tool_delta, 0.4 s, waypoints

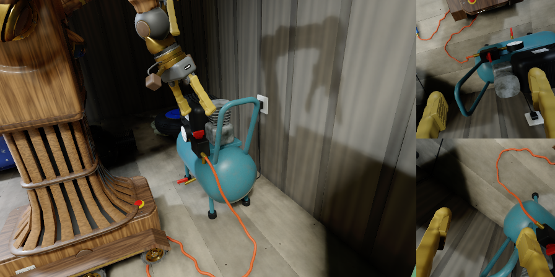R -43 185 581, 35 93 5, -66 21 72, 83. L -123 8 849, 0 100 0, -40 0 92, 100. Camera 798, -3 42 91, 100 8 0

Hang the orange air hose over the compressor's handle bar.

R486575610515468470493 L500500500
